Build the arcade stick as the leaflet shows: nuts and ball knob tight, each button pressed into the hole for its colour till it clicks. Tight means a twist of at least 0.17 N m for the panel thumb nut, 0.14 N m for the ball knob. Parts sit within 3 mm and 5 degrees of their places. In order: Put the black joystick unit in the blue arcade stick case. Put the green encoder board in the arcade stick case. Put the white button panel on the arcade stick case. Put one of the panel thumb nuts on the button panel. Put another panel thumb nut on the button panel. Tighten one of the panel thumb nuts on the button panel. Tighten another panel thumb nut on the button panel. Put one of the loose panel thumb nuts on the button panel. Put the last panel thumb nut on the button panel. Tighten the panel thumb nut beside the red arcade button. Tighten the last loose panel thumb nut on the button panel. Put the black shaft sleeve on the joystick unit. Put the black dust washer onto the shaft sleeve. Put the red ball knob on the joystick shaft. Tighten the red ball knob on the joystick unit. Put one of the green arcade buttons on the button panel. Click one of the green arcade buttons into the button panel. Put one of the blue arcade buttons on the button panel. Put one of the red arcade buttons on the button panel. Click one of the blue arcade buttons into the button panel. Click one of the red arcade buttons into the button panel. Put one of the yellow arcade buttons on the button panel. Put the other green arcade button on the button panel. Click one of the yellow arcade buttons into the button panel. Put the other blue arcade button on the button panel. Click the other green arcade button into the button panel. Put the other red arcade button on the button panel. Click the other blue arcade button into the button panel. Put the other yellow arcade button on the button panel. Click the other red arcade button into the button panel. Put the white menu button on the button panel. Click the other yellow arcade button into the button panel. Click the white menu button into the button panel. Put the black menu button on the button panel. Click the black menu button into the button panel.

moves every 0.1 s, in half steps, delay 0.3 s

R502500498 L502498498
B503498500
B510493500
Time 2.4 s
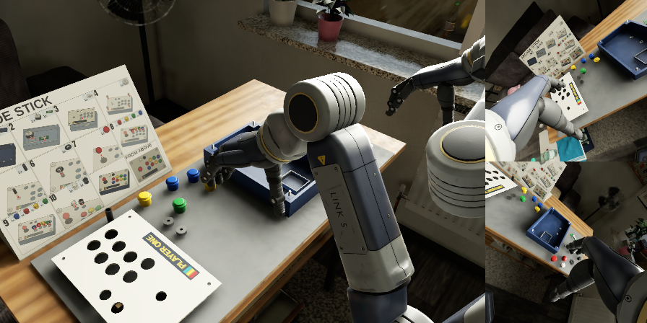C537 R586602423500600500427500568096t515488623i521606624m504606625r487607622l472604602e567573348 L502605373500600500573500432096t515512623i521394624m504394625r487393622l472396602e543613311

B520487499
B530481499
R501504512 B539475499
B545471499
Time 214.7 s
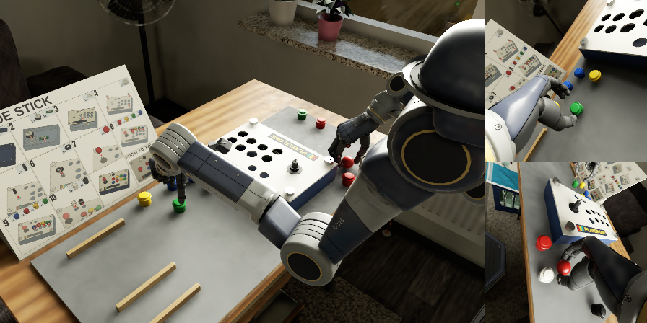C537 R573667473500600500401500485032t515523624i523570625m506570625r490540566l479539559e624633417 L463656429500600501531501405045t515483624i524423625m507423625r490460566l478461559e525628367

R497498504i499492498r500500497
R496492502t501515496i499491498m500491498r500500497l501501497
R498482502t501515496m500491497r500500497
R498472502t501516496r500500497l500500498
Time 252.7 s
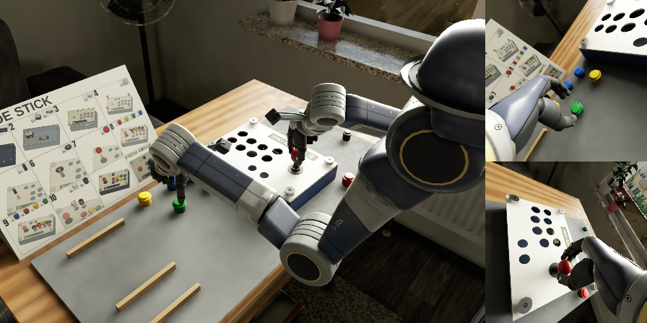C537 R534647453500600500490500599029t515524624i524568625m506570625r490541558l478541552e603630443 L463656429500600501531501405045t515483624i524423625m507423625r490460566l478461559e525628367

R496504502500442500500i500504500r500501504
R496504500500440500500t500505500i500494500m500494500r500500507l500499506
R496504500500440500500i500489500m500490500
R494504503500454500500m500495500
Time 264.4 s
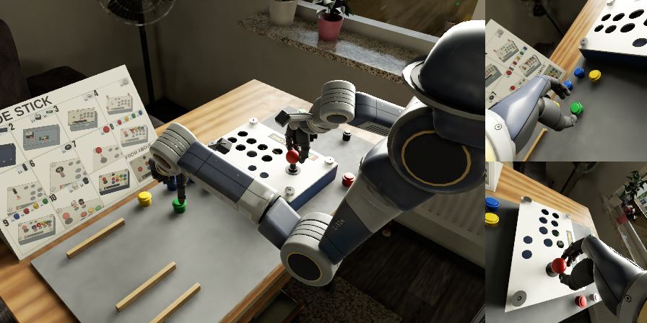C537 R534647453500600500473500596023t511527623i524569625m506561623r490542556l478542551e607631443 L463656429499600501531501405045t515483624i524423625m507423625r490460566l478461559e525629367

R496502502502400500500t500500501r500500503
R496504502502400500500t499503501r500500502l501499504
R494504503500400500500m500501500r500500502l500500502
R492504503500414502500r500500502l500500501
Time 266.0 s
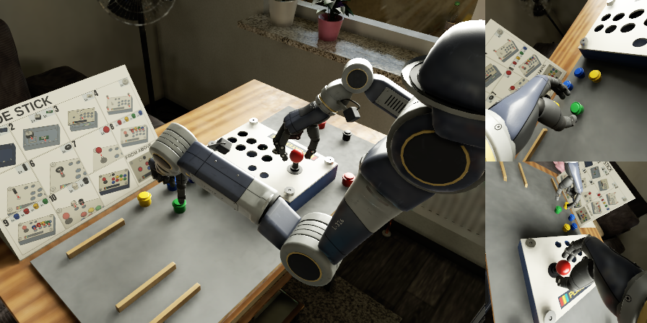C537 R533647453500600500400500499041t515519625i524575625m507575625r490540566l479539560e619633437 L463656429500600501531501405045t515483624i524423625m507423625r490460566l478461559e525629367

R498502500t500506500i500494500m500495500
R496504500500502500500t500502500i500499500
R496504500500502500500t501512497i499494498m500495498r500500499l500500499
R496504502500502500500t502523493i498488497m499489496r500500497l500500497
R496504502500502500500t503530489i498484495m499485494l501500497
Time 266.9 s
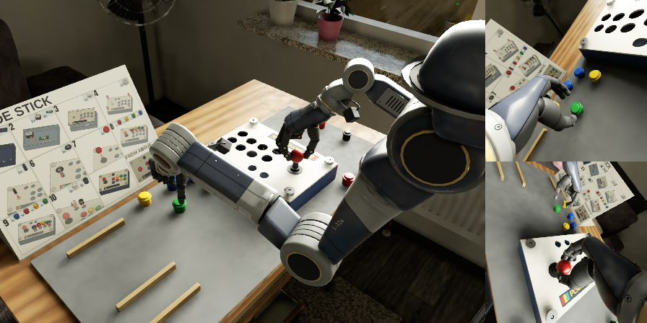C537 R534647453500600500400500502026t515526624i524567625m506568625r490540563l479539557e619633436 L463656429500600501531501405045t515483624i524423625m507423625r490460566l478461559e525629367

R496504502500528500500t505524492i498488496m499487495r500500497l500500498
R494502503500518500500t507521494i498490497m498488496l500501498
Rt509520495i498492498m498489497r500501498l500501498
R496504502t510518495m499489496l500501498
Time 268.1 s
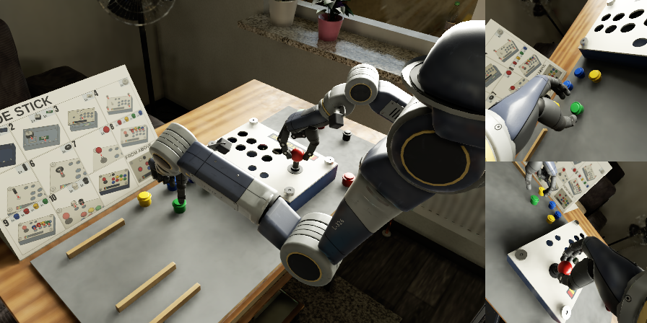C537 R534647453499600500409500541026t512526624i524564625m507569626r490542556l478542551e620634432 L463656429500600501531501405045t515483624i524423625m507423625r490460566l478461559e525629367

Rt501518495i500495499m499487496
R496506502500504500500t501516495i500496499m499489496
R496506502500522500500t501515496i500497500m499490497
R496506502500538500500t501513497i499498500
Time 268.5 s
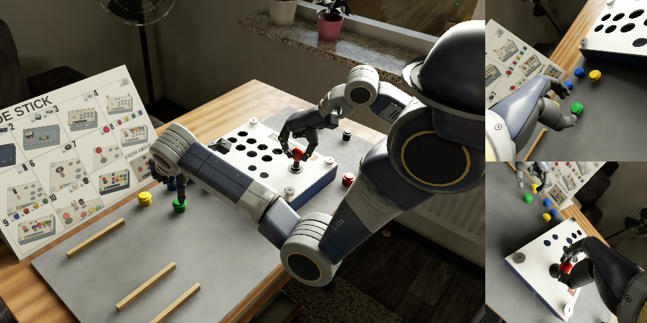C537 R534646453500600500411500545022t518528624i523562624m507568625r490543556l478542551e620634433 L463656429500600501531501405045t515483624i524423625m507423625r490460566l478461559e525629367

R496506502500530500500t502513497i499499500m499491497
Rt503512497i500501500
Rt499505498i500500499m500492497
Rt498503499m500493498
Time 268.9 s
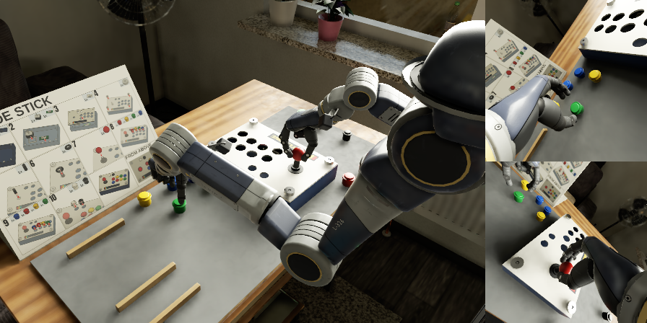C537 R534646453499600500419499558023t515527624i523561625m506569626r490543556l478542551e619634433 L463656429500600501531501405045t515483624i524423625m507423625r490460566l478461559e525629367

Rt499502500m500495499
R498508502500500498500t500502500i500501501m500498500
Rt500501500m499501500
R498508500500502498500t500499500i500503501m499502500
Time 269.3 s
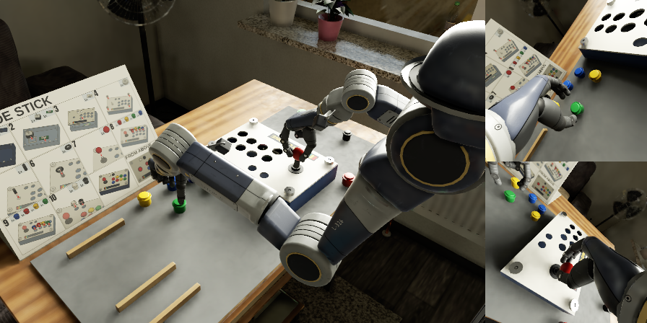C537 R533646453499600500422499563021t518529624i523560624m507568625r490543556l478542551e619634434 L463656429500600501531501405045t515483624i524423625m507423625r490460566l478461559e525629367

R496508500500500498500t500497500i500504500m499503500
R496506502500486500500t500496500i500505500m500504500
R496504502500470500500t498491500i500510500m500506499r500498503l501498502
R496504500500450500500t496491500m501503499r500497504l500499503
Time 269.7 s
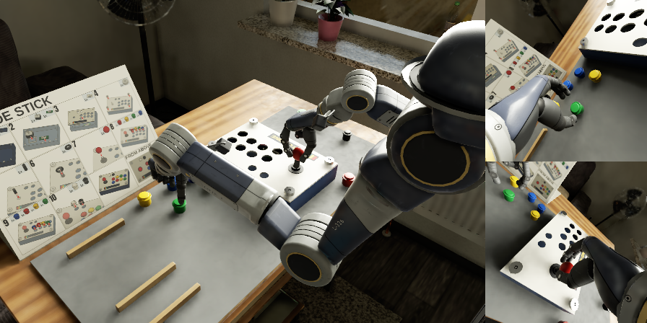C537 R534647453500600500423500564023t519528624i523562625m506570626r490543556l478542551e619634434 L463656429500600501531501405045t515483624i524423625m507423625r490460566l478461559e525629367

R496506500500430500500t497495500i501507500r500499505l501498506
R494506501500424500500r500499503l500499504
R494504503500430500500t499506500i501497500m500496500r500500506l501499505
R496504502500458500500t499513500i500489500m500489500r500499505
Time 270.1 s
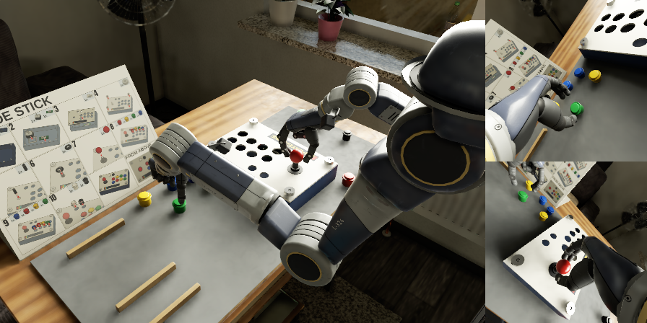C537 R534647453500600500411500545039t517520624i523572625m506576625r490541558l478541553e620634433 L463656429500600501531501405045t515483624i524423625m507423625r490460566l478461559e525629367

Ri500489500m500489500
R496504500500500500500t500503500i499499500m500499500r500500501l500500501
Rt502519494i498493498m499494497r500501498l500500499
R496506502500502500500t504535485i497485494m499486493r500500497l500500497
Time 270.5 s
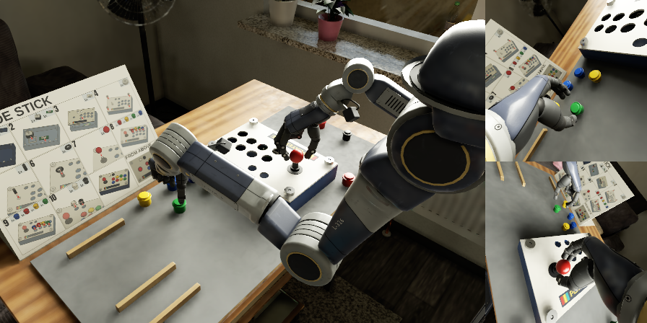C537 R534647453500600500400500502037t515521624i524572625m507573625r490540564l479539558e619633436 L463656429500600501531501405045t515483624i524423625m507423625r490460566l478461559e525629367

R496504502500504500500t506541479i498479492m499481491r500500497
Rt506539480m499481491r500500497l501500497
R494504501500502500500t506538482i497477492m499479491r500500497
R496504500500502500500t506536484i496478493r500500497l501501498
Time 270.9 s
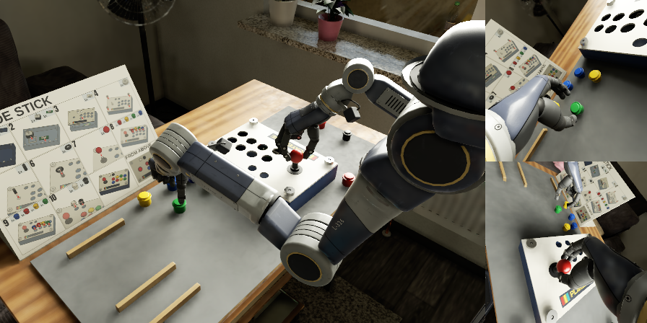C537 R534647453500600500400500501026t514528624i523569625m506569625r490540564l479539558e619633436 L463656429499600501531501405045t515483624i524423625m507423625r490460566l478461559e525629367

R496504500500502500500t507540480i496476492m500478490r500500497l500500498
R496504502500502500500l500500498
R496504502500502500500t508541480r500501497l500500498
Rl500501498
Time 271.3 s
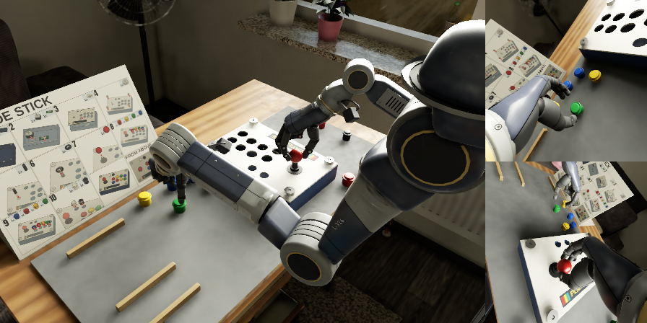C537 R534647453500600500400500503025t513529624i524568625m505569625r490540561l479540555e619634435 L463656429500600501531501405045t515483624i524423625m507423625r490460566l478461559e525629367

hold
hold
R496504500500520500500t508540481i496478492m499479491r499501499l500501499
R494504501500536500500
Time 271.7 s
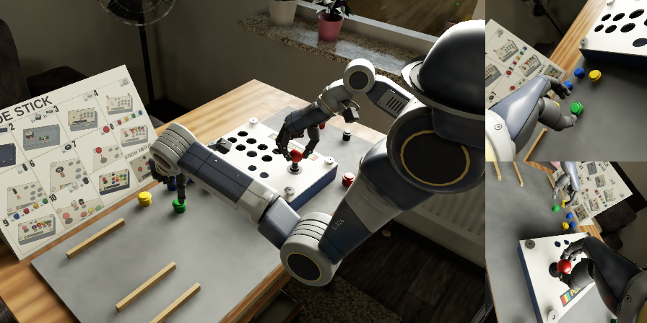C537 R534647453500600500400500505025t513529624i525568625m506569625r490541557l479540552e619634435 L463656429500600501531501405045t515483624i524423625m507423625r490460566l478461559e525629367

R494504501500526500500
Rt512539482i496480493r500502499
hold
Rt514538483i496481493m500479491
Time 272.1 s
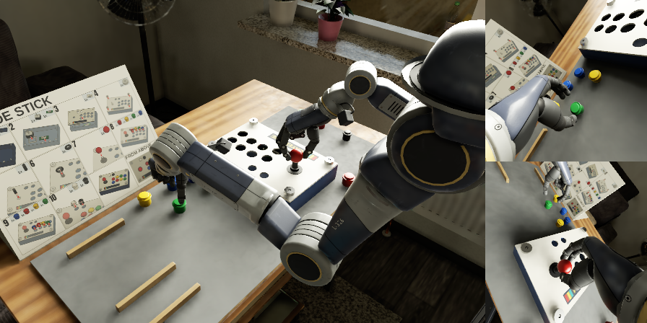C537 R534647453500600500402500518025t510528623i525567625m505569625r490542556l478541551e620634433 L463656429500600501531501405045t515483624i524423625m507423625r490460566l478461559e525629367

hold
R496504502502506500500t514537483m500480491
R496504502502524500500
R496504502500534500500t514537483
R496504502500522500500t515537483
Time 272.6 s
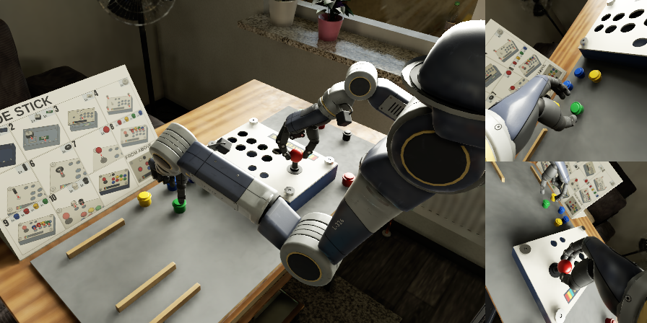C537 R534647453500600500402500521025t510528624i524567625m506569625r490543555l478541551e620634433 L463656429500600501531501405045t515483624i524423625m507423625r490460566l478461559e525629367

Ri497483494m498479491
Rt518537483
hold
R497504504500508498500
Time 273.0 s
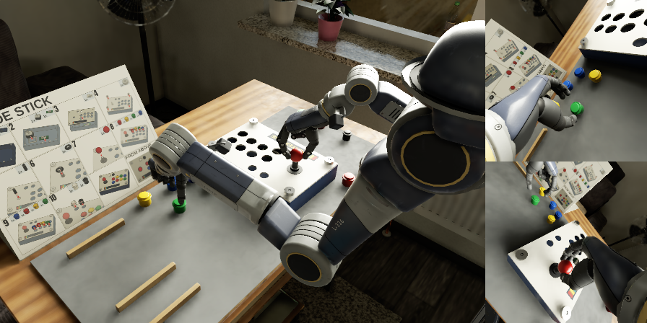C537 R533647453499600500407499537024t508528623i524565625m507570625r490543555l478541551e620634432 L463656429500600501531501405045t515483624i524423625m507423625r490460566l478461559e525629367

R497504504500524498500
R496504502500534500500
R496504502500524500500t519537483i496483494
hold
hold
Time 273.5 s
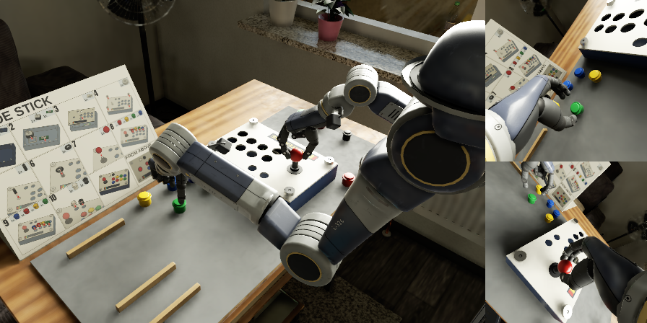C537 R534647453500600500410500544024t509529623i525565625m506569625r490543555l478541551e620634433 L463656429500600501531501405045t515483624i524423625m507423625r490460566l478461559e525629367

Rt516533487i497485495m500481493 L495524507498500498500
Rt510516496i498493498m500491497 L495542507
Rt500499500i500501500m499500500 L495548507
R498504502t500498500i499502500m499502500 L495544505
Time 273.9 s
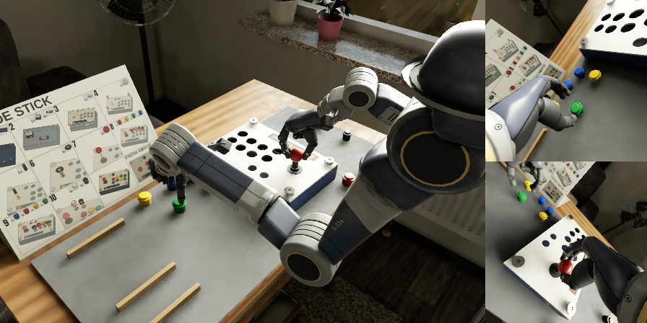C537 R533647453500600500415500552023t509529623i525564625m506569625r490543555l478541551e620634433 L463656429500600501531501405045t515483624i524423625m507423625r490460566l478461559e525629367

Rt500498500i500503500m500503500 L496534502
R496504500t501497500i500504500m500504500 L496524502t500495500i500504500m500504500
Rt503491500i500508500m500506500r500499502l500499502 L495516505t500487500i500512500m500512500
Rt505492500i499509500m500503500r500498506l500498505 Li500512500
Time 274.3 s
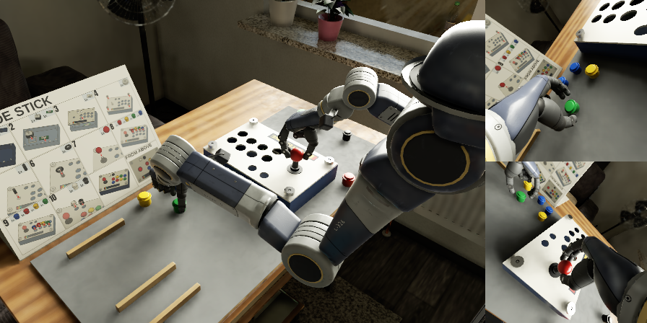C537 R534647453500600500415500553028t508526624i525566625m505571625r490543555l478541551e620634433 L462664430500600500531500405045t515483624i524423625m507423625r490460566l478461559e525629366

Rt505496501i499505501m501500500r500498504l500499504 Lt500496500i499502500m500501500
R496500500i499501501r500497504l501498503 L497506504t500493498i499503499m500502499r500500498l501500498
R496476500t502501500r500498504l501499504 Lt501489497i499504499m499505498r500500497
R500454500500502500500t501499500i499501500m500502500 Lr500500497l501500497
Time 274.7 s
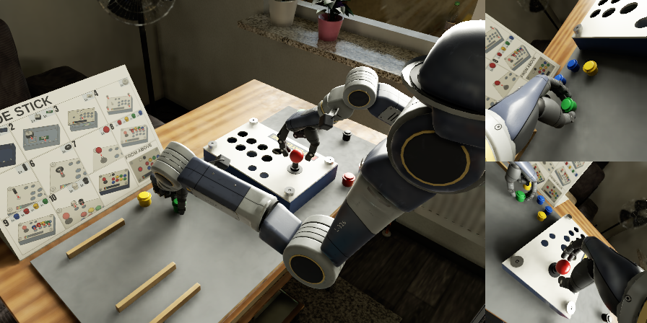C537 R534647453500600500415500553042t511518624i525574625m506576625r490542558l478540553e620634433 L462667430500600500531500405026t515474625i524433626m507433625r490460566l478461559e526629366

R516452502500512500500l500501503 Li499506499r500500497
R537464504500524500500r500500502l500500501 Lt500491498m500505499r500500497l500500498
R555488503500532498500l500500501 L496500502r500500497l500500498
R563508504500536498500r500501501 L496492502r500500497l500500498
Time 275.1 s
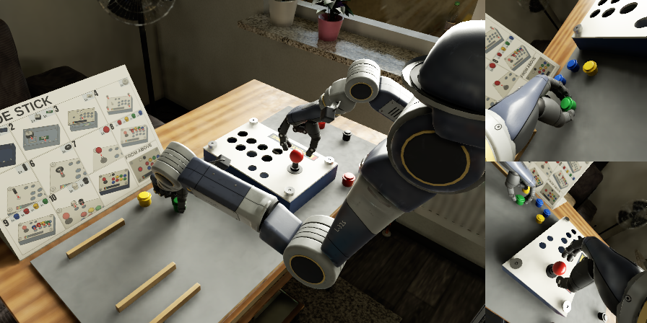C537 R534642453500600500415500553042t514518624i524575626m507575625r490539563l479539557e617633436 L463667430500600500531500405023t515471624i523433625m506433625r490460564l479461558e526629366

R565518506500536500500r500501501 L496482502
R563524506502536500500e577488386 L495474505m500505498r500499497l500499498
R561530505502536498500e576476380 L495472505
R557534503500536498500 L495476505
